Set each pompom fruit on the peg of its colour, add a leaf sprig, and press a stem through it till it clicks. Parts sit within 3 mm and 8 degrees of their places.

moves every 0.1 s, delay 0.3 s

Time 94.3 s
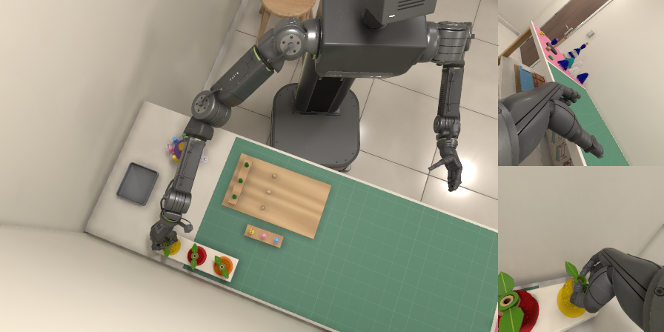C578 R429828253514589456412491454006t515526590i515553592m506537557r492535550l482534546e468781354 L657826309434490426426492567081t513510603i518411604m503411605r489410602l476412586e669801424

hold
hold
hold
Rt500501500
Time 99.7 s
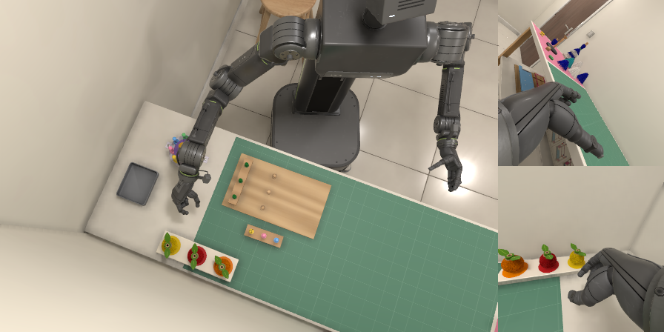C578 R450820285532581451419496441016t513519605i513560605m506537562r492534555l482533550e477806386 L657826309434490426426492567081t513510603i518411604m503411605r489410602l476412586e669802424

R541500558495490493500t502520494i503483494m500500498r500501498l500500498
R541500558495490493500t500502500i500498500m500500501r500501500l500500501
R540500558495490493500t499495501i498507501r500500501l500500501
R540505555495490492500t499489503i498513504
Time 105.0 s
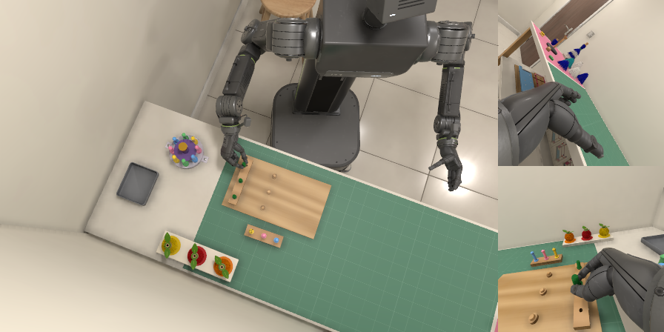C578 R490822320556566450433500426002t513528605i514548606m506537556r492533551l482533546e503810428 L658826309434489426426492567081t513510603i518411604m503411605r489410602l476412586e669801424

R478497454499526500500e505515446
R477498452500526501500r500501499l500501499e503512443
R476498451500526501500e503509440
R476498450500526501500e501504439
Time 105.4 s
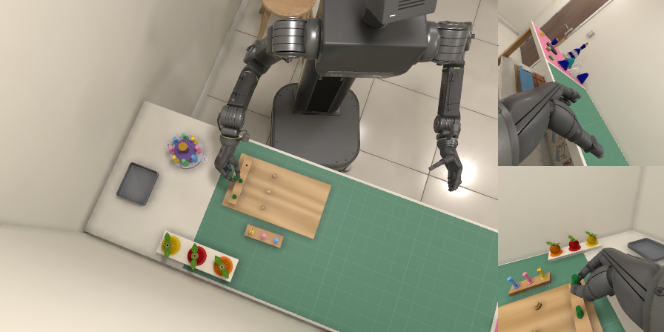C578 R482817306541566437416501446002t513528605i513548606m506537555r492533550l482533545e505817413 L658826309434490426426492567081t513510603i518411604m503411605r489410602l476412586e669801424

R476498450500526501500e501500438
R476497450499526501500e504497436
R476497450500525500500r500501499l500501500e501492437
R477497451500525500500e502487436
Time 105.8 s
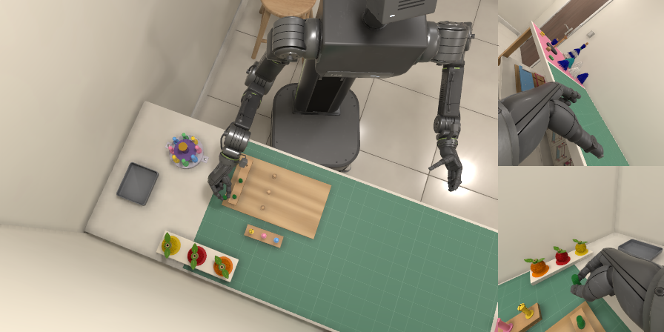C578 R474816290522566428404501471002t513528605i513548606m506537555r492534549l482534544e505820394 L658826309434490426426492567081t513510603i518411604m503411605r489410602l476412586e669801424

R476497450500526500500e505482435
R476498450500526501500
R477498450500526501500
R478498451500525501500
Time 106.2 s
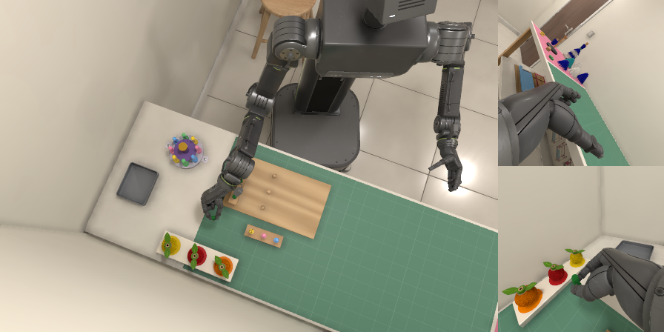C578 R466816274501566425400501499002t513528605i513548606m506537555r492535548l482535544e506818374 L658826309434490426426492567081t513510603i518411604m503411605r489410602l476412586e669802424

R480500454500524500500
R482503460500522500500
R487511471500515500500
R492518481
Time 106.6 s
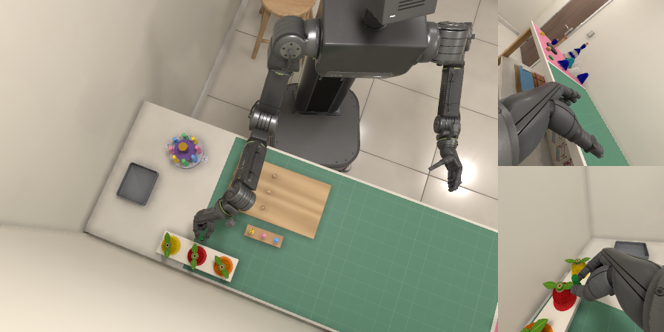C578 R457815257479565427404500528002t513528605i513548606m506537555r492535548l482535544e508810352 L658826309434490426426492567081t513510603i518411604m503411605r489410602l476412586e669801424

R496517491500503500500
hold
hold
hold
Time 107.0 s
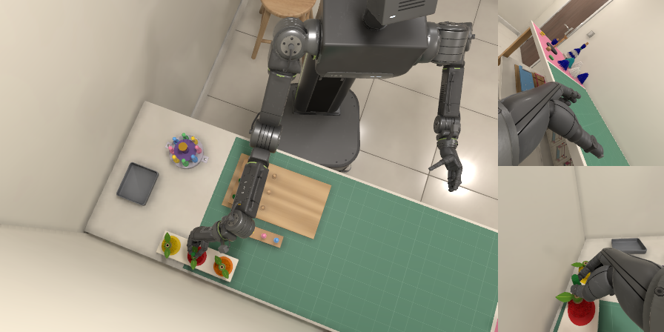C578 R452818247466565432411500546002t513528605i513548606m506537555r492535548l482535544e509798338 L658826309434490426426492567081t513510603i518411604m503411605r489410602l476412586e669801424

hold
hold
hold
Rt502509498i501492498r500501500
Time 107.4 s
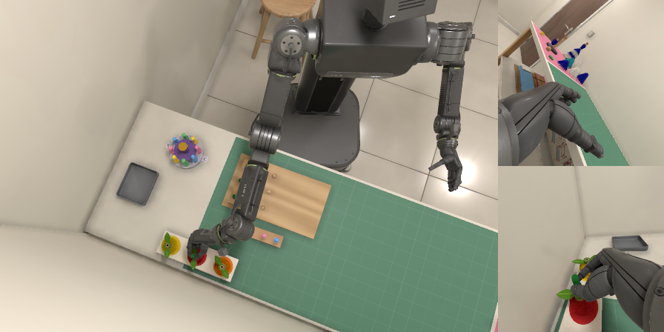C578 R451820245465565433411500546002t513528605i513548606m506537555r492535548l482535544e509797336 L658826309434490426426492567081t513510603i518411604m503411605r489410602l476412586e669801424

R500499502
hold
Rt501507498i501492498
Rt501506498i501494498r500500501
Rt500504498i501495498m500500501r500499502l501499501
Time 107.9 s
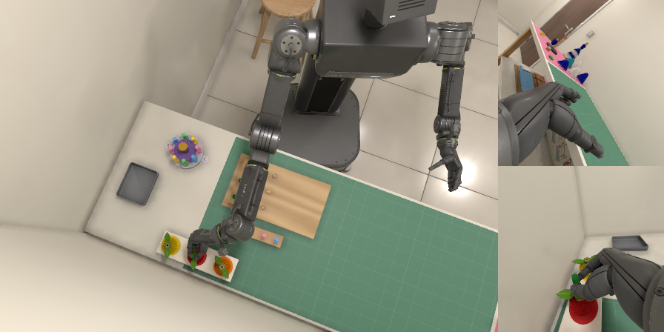C578 R451820246465565433411500546001t514529605i513548606m506537555r492536548l482535544e509797336 L658826309434490426426492567081t513510603i518411604m503411605r489410602l476412586e669801424

Rt500503499m500500503l501499502
Rt499503499i500496499r500499503
Rt500508498i501493498l500499502
Rt500509497i501492497m500500499r499500500l500500499
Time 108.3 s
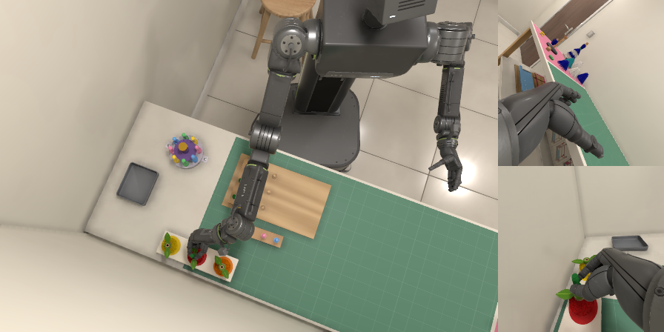C578 R451820246465565433411500546002t514528605i513548606m506537555r492536549l482535544e509797337 L658826309434490426426492567081t513510603i518411604m503411605r489410602l476412586e669801424

Rt501509497i502491497r500501498
Rm500500498r500500498
Rm500500498r500501498l500501499
Ri501491497
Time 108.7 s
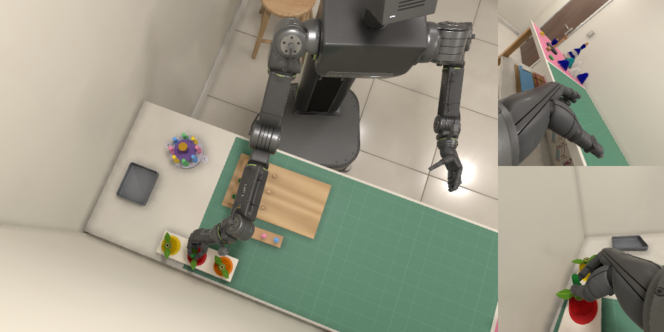C578 R451820246465565433411500546001t513528604i513548606m506537557r492535551l482534546e509797337 L658826309434490426426492567081t513510603i518411604m503411605r489410602l476412586e669801424

hold
hold
hold
hold
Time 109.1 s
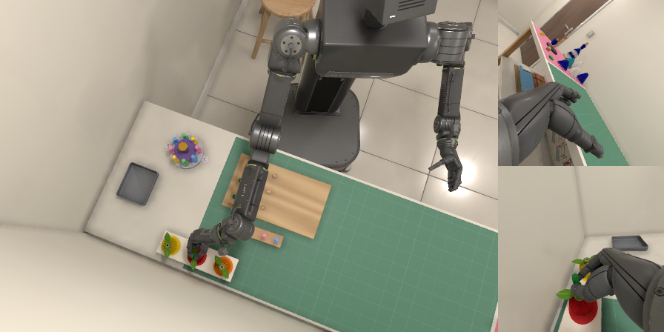C578 R451820246465565433411500546001t513529604i514548606m506537555r492536549l482535544e509797337 L658826309434490426426492567081t513510603i518411604m503411605r489410602l476412586e669801424

hold
R499500501502500502500
R500501501503500503500
R500503501
R500506501
R500507501
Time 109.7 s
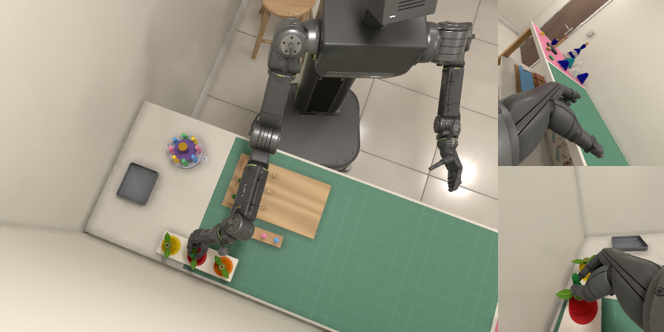C578 R451820246465565433411500546001t513529604i513548606m506537555r492536549l482535544e509797337 L658826309434490426426492567081t513510603i518411604m503411605r489410602l476412586e669801424

R500508501
R500507501
R500506500
hold
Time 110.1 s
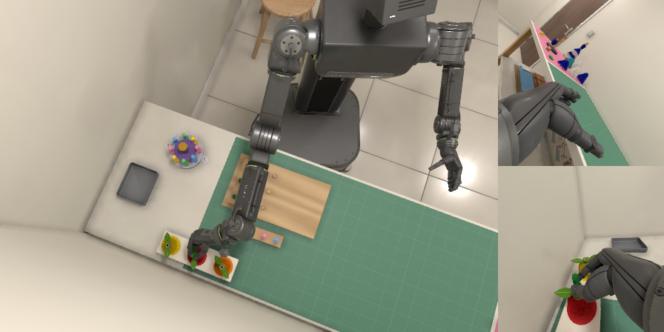C578 R451822246463566435411497546001t513529604i513548606m506537555r492536549l482535544e509797336 L658826309434490426426492567081t513510603i518411604m503411605r489410602l476412586e669801424

hold
hold
hold
Rt500504499i500495499
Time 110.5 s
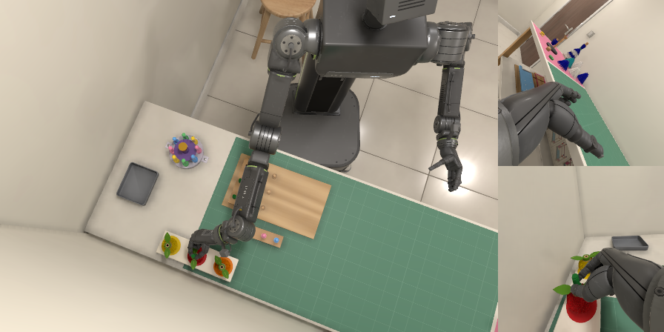C578 R451824246463566435411497546001t513529604i513548606m506537555r492536549l482535544e509797336 L658826309434490426426492567081t513510603i518411604m503411605r489410602l476412586e669801424

Rt500499500i500499500
Ri500501500
Rt500498500i500502500
Rt500498500i500503500
Rt500497500i500503500
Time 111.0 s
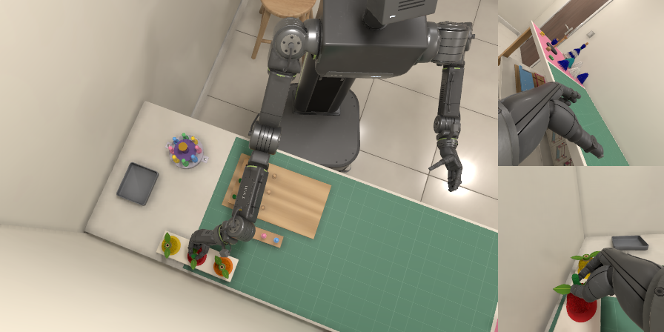C578 R451824246463566435411497546003t513527604i513549606m506537555r492536549l482535544e508797336 L658826309434490426426492567081t513510603i518411604m503411605r489410602l476412586e669801424

Rt500494500i499508499m500500502r500499502l500499502
Rt500496500i500506499r500498503
Rm500500506r500499502
Ri500501500r500500502l500500501
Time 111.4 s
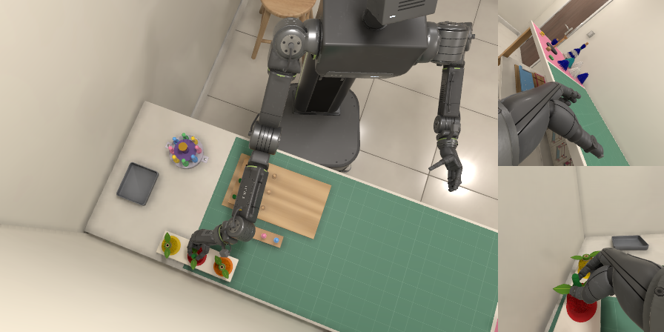C578 R451824246463566435411497546007t513525604i513552606m506537555r492536549l482535544e509797336 L658826309434490426426492567081t513510603i518411604m503411605r489410602l476412586e669801424

R500495502m499500505r500500502l500500501
R500488502m499500502l500500501
R501482501m500500502r500500502l500500501
R502479500m500500501r500500502l500500501
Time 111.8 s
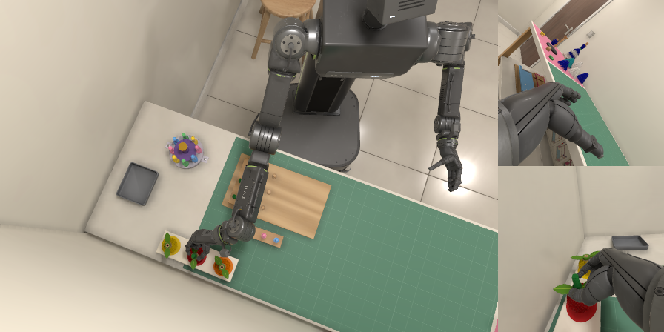C578 R451824246463566435411497546013t513521604i513557605m506537560r492535552l481534546e509797336 L658826309434490426426492567081t513510603i518411604m503411605r489410602l476412586e669801424

R505481498l500500501
R509487496l501500501
R511494495r500500501l501499502
R510499496l501499502
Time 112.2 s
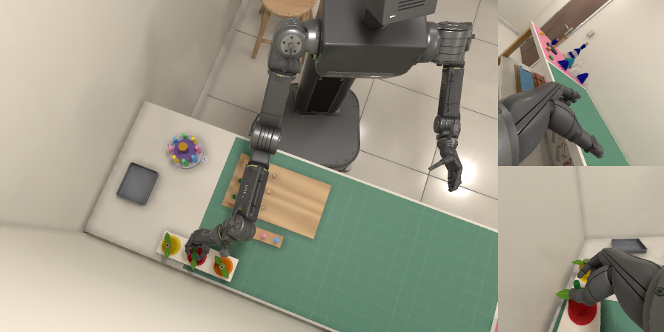C578 R452819246464566435411497546013t513521604i513557605m505537562r492534554l481534548e509797336 L658826309434490426426492567081t513510603i518411604m503411605r489410602l476412586e669801424

R506503497l500500501
R502507499l500500501
R500510499
R499512499
